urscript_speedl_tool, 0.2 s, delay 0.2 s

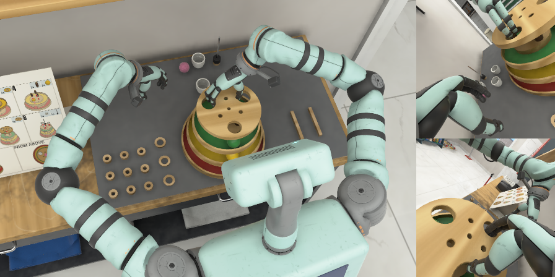R 99 1023 628, 2 99 -10, -97 0 -24, 53, tips 12 7 105, 17 72 105, 4 74 105. L -98 1043 664, 0 100 0, -71 0 -70, 44, tips 12 -11 105, 20 -68 106, 5 -67 105. Base. Camera 1226, 4 89 45, 100 -5 0

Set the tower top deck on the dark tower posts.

speedl(in_tool([-0.010, 0.001, 0.040, 0.01, 0.00, -0.08]), a=5) # right
rq_move(135) # right
set_thumb([0.000, 0.000, 0.000]) # right
set_index([0.000, 0.000, 0.000]) # right
set_middle([0.000, 0.000, 0.000]) # right
speedl(in_tool([0.000, 0.000, 0.000, 0.00, 0.00, 0.00]), a=5) # left
rq_move(116) # left
set_thumb([0.000, 0.000, 0.000]) # left
set_index([0.000, 0.000, 0.000]) # left
set_middle([0.000, 0.000, 0.000]) # left
set_base([0.000, 0.000, 0.00])
